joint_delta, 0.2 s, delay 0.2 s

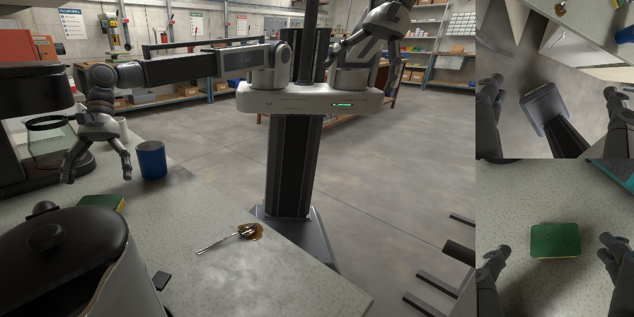R joints 43 87 217 32 -66 30, 661 -584 85, 60 10 -79, 15 -99 -1, 117, tips 0 -68 145, 12 66 147, -12 66 147. L joints -7 116 57 23 -102 79, 514 19 297, 15 -41 -90, -45 -84 30, 126, tips 0 75 145, 12 -74 147, -12 -74 147. Torso joints 701. Camera 1140 -223 377, -89 -6 -44, -7 100 0

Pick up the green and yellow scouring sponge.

R495489506501512498494t500505501i500497501m500497501
